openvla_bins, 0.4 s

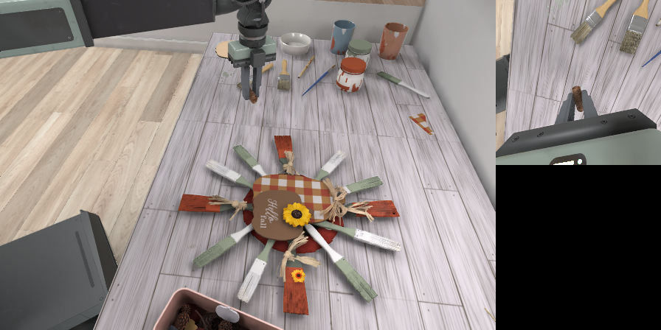R 8 -194 918, -2 70 71, 92 -26 28, 17. Camera 1350, 2 -70 -72

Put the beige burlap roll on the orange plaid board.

148 160 97 128 141 142 35
